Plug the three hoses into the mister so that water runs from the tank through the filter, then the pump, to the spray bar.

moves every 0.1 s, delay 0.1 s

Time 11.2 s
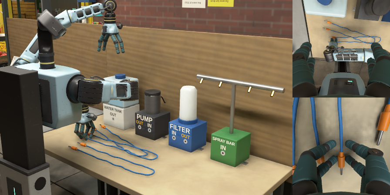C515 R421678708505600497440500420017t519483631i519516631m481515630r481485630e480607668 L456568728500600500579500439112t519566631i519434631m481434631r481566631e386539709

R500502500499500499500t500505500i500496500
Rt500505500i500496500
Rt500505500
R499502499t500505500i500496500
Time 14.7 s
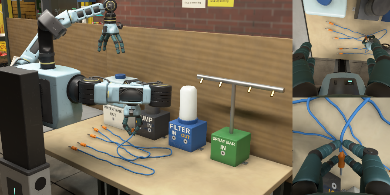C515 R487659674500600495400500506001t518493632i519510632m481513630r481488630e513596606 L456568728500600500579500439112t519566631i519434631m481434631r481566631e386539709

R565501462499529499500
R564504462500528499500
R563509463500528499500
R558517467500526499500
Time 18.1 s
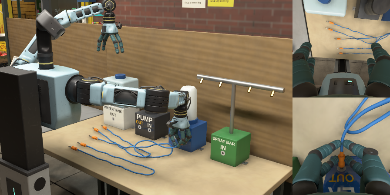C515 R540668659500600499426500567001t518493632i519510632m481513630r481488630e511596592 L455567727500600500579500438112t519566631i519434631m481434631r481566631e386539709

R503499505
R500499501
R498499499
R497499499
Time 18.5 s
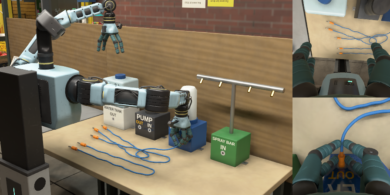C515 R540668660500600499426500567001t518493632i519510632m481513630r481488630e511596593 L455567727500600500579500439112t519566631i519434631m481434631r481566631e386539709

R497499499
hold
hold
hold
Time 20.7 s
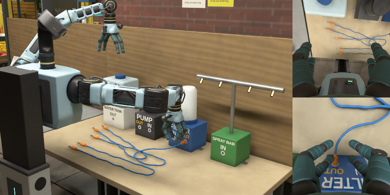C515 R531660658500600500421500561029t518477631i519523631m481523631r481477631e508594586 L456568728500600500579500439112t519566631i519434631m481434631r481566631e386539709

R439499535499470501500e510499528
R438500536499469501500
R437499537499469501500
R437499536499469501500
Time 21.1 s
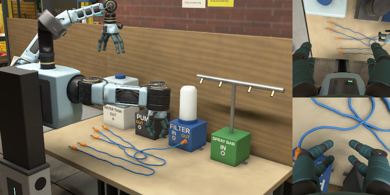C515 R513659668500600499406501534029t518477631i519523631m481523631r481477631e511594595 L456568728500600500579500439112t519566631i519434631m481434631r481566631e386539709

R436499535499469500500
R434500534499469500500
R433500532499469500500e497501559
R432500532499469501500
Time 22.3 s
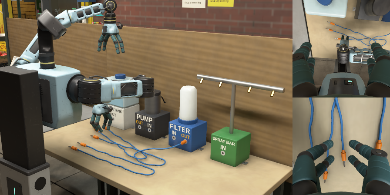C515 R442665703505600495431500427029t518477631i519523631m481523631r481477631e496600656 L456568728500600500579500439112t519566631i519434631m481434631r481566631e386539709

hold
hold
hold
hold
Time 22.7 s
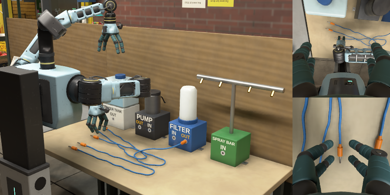C515 R438667704505600496436500423029t518477631i519523631m481523631r481477631e494600658 L456568728500600500579500439112t519566631i519434631m481434631r481566631e386539709

hold
hold
R500500499
hold
R500500499
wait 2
R500507501500501500500
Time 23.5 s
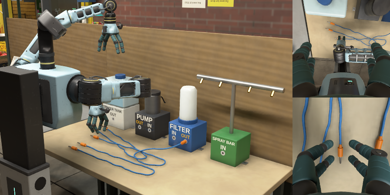C515 R439667704505600496436500423029t518477631i519523631m481523631r481477631e494600658 L456568728500600500579500439112t519566631i519434631m481434631r481566631e386539709

R501514502500502500500t500504499i500496500m500496500r500505500
R501523502t500510497i500486496m500486496r500514496
R500526501t500504500i500496500m500496500r500504500
R500523500t500512496i500482493m500482493r500518493
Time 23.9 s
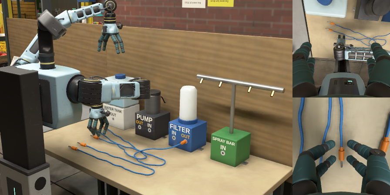C515 R439673705505600496435500424017t518483630i519516630m481516630r481484630e493603658 L456568728500600500579500439112t519566631i519434631m481434631r481566631e386539709

R499516499t500497501i500504502m500504502r500496502
R499508499t500497501
Rm500508503r500492503
Rt500502501i500499501m500503501r500497501
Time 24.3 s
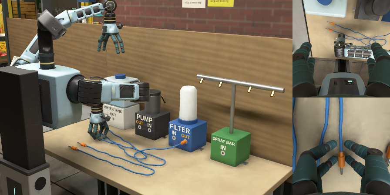C515 R439678705505600496435500424016t518483630i519515630m481516630r481484630e492606658 L456568728500600500579500439112t519566631i519434631m481434631r481566631e386539709

Rm500502501r500498501
Rt500505500i500496500
Rt500505500i500496500m500502501
Rt500505500i500496500
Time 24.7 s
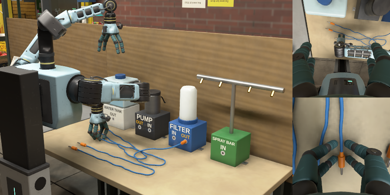C515 R439678705504600496435500424011t518486631i519513631m481516630r481484630e492606658 L456568728500600500579500439112t519566631i519434631m481434631r481566631e386539709

Rt500505500i500496500
Rt500505500i500496500
Rt500505500i500496500
Rt500506500i500495500
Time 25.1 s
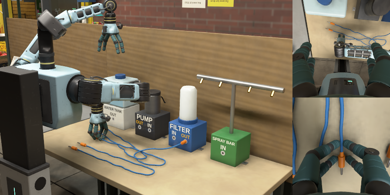C515 R439678705504600496435500424003t518491632i519511631m481516630r481484630e492606658 L456568728500600500579500439112t519566631i519434631m481434631r481566631e386539709

Rt500506500i500494500
Rt500504499i500493499
Rt500517491i500476488m500480492r500520492
Rt500530479i500458468m500460475r500540475
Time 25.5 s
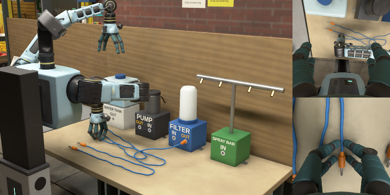C515 R439678705505600496435500424002t518492633i519511633m481517631r481483631e492606658 L456568728500600500579500439112t519566631i519434631m481434631r481566631e386539709

Rt500539468i500450448m500452458r500548458
Rt500539468m500454459
hold
hold
R499495499
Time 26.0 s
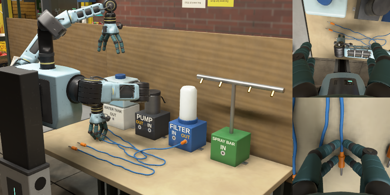C515 R439678705505600496435500424001t518492632i519510632m481513630r481488630e492606658 L456568728500600500579500439112t519566631i519434631m481434631r481566631e386539709

R499486499
R500471499500501500500
R501460499500502500500
R506458497500507500500
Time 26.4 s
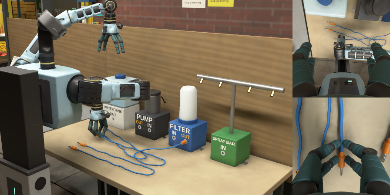C515 R439672705505600496434500425001t518492632i519510632m481513630r481488630e493604658 L456568728500600500579500439112t519566631i519434631m481434631r481566631e386539709

R514462494500514500500
R525475491500523500500e517487481
R534487488499531500500e520491475
R540496486499537500500
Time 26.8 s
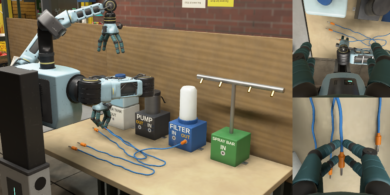C515 R445660703504600496420500440001t518492632i519510632m481513630r481488630e498598654 L456568728500600500579500439112t519566631i519434631m481434631r481566631e386539709

R542499484500540500500
R543499484500540499500
R542500484500540499500
R542500484499540500500
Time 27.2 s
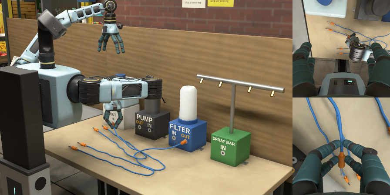C515 R461659698501600495401500485001t518492632i519510632m481513630r481488630e506597642 L456568728500600500579500439112t519566631i519434631m481434631r481566631e386539709

R542502484499540500500
R542510483500540500500e510501465
R540518483500540499500
R537521485500536499500
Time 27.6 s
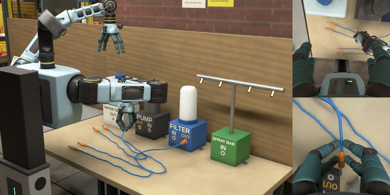C515 R477661692497600495406499535001t518492632i519510632m481513630r481488630e511598628 L456568728500600500579500439112t519566631i519434631m481434631r481566631e386539709

R533518488499531499500
R523511493500522500500
R514504496500513500500
hold
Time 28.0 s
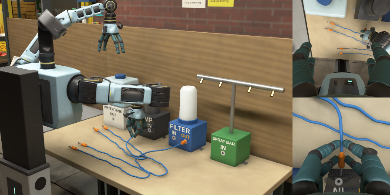C515 R488667689496600496425500566001t518492632i519510632m481513630r481488630e512600619 L456568728500600500579500439112t519566631i519434631m481434631r481566631e386539709

hold
R499500500500500499500
hold
hold
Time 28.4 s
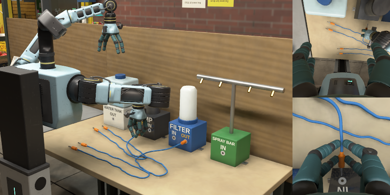C515 R489667688496600496427500568001t518492632i519510632m481513630r481488630e512600618 L456568728500600500579500439112t519566631i519434631m481434631r481566631e386539709

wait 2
R498499500
hold
R498498500
hold
R498499500
hold
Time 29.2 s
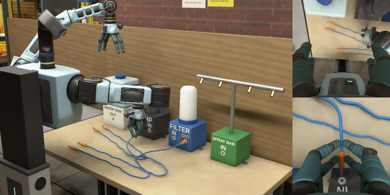C515 R489667689496600496426500568001t518492632i519510632m481513630r481488630e512600619 L456568728500600500579500439112t519566631i519434631m481434631r481566631e386539709

hold
R500500500
R503501504
R506502508
R508501511
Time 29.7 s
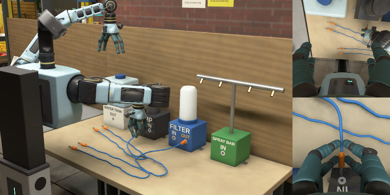C515 R490668689496600496426500568001t518492632i519510632m481513630r481488630e512600619 L456568728500600500579500439112t519566631i519434631m481434631r481566631e386539709

R508500511
R508499510
R508499509
R508499509502500498500
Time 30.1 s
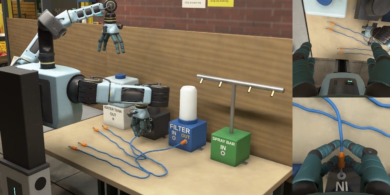C515 R493668693496600496426500568001t518492632i519510632m481513630r481488630e512600622 L456568728500600500579500439112t519566631i519434631m481434631r481566631e386539709

R509499509503500497500
R509499510503500497500r500544459
R511499512503500497500
R512500513
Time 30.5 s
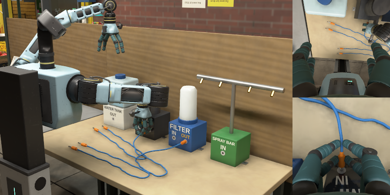C515 R496668697498600498426500567001t518492632i519510632m481513630r481489630e512600623 L455567727500600500579500439112t519566631i519434631m481434631r481566631e386539709

R513499514
R513500514
R509500510501501499500
R504500504e500497501
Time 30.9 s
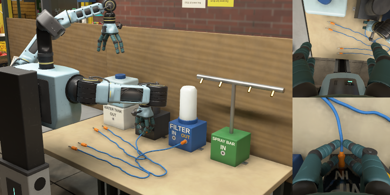C515 R498668699499600498426500567001t518492632i519510632m481513630r481488630e511601626 L455567727500600500579500439112t519566631i519434631m481434631r481566631e386539709

R500500501e501496498
R499500499
R498500498
R498500498
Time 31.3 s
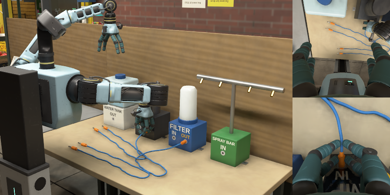C515 R498668699500600499426500568001t518492632i519510632m481513630r481488630e511600625 L456568728500600500579500439112t519566631i519434631m481434631r481566631e386539709

hold
R498500499
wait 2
Rt500535473i500453456m500457465r500542465
Rt500518487i500471479m500473484r500525484
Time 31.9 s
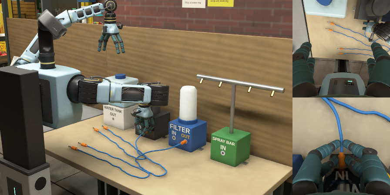C515 R498668699500600500426500568001t518492632i519510632m481513630r481489630e512600625 L456568728500600500579500439112t519566631i519434631m481434631r481566631e386539709

Rt500494497i500500496m500499499r500500499
Rt500486499i500513499m500509501r500489501
Rt500484500i500516500m500511502r500488502
Ri500515501m500511502r500488502
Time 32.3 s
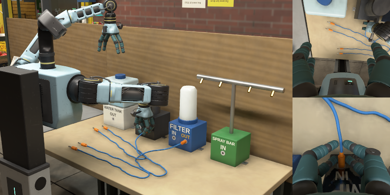C515 R498668698500600500426500568013t518484630i519514630m481517630r481484630e511600624 L456568728500600500579500439112t519566631i519434631m481434631r481566631e386539709

Rt500496501i500507501m500505501r500495501
Rt500501500i500501500m500501500r500499500
R497497498
R494493495
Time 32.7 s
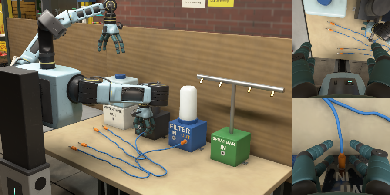C515 R498668698500600500427500568031t518477631i519524631m481524631r481476631e511600624 L456568728500600500579500439112t519566631i519434631m481434631r481566631e386539709

R491486492r500501500
R487479489m500499500
R482478492499496500500
R477483500499490501500
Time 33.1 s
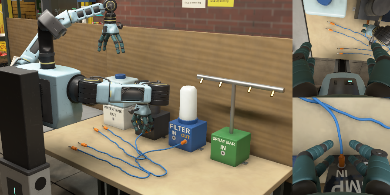C515 R495663695500600500426500568030t518477631i519523631m481523631r481477631e512598622 L456568728500600500579500439112t519566631i519434631m481434631r481566631e386539709

R469490513499481501500
R459496526499473501500
R451498535498466501500e486500549
R447499539498462501500e479500557
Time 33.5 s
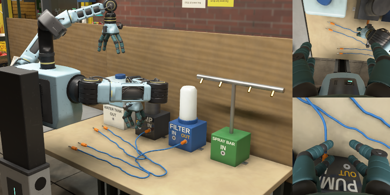C515 R483659701499600498412500547030t518477631i519523631m481523631r481477631e511597628 L456568728500600500579500439112t519566631i519434631m481434631r481566631e386539709

R446499541499460500500e474499557
R445499541499460500500e468501556
R446502542499460500500e461502556
R447506544499460500500e455504553
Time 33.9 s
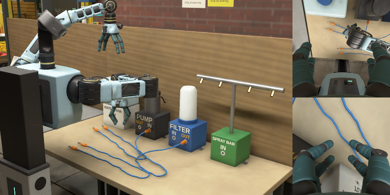C515 R464659715500600495400500499030t518477631i519523631m481523631r481477631e502597649 L456568728500600500579500439112t519566631i519434631m481434631r481566631e386539709

R454513545500462500500e452507547
R464519546500466500500e449511541
R477519540501473500500e455509532
R489512530501483500500e466507521
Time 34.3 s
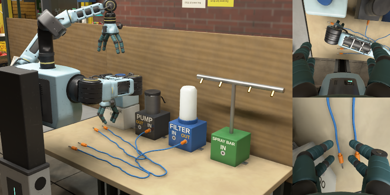C515 R448665732503600493411499455030t518477631i519523631m481523631r481477631e484599666 L456568728500600500579500439112t519566631i519434631m481434631r481566631e386539709

R498505518501491500500
hold
hold
hold
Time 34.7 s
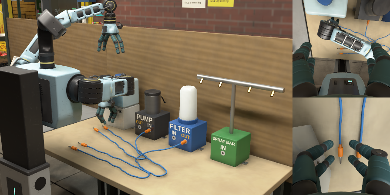C515 R446667738503600494417499444030t518477631i519523631m481523631r481477631e475601672 L456568728500600500579500439112t519566631i519434631m481434631r481566631e386538709

hold
hold
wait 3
R501499498
hold
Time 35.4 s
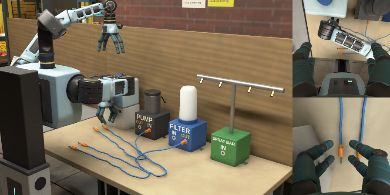C515 R447667738503600494417499445030t518477631i519523631m481523631r481477631e475601672 L456568728500600500579500439112t519566631i519434631m481434631r481566631e386538709

hold
hold
R499507500501500500500
R499515500t500504500i500495500m500496500r500504500
R499523500t500509497i500486496m500485495r500515495
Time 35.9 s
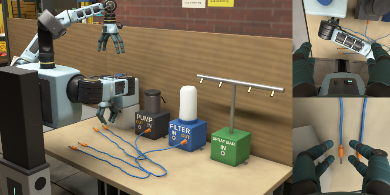C515 R447667738503600495417500445030t518477631i519523631m481523631r481477631e475601671 L456568728500600500579500439112t519566631i519434631m481434631r481566631e386538709

R499526500t500522490i500467484m500466483r500534483
R499523500t500501500i500499500m500499500r500501500
R499516499i500508503
R500510499t500490505m500513506r500487506
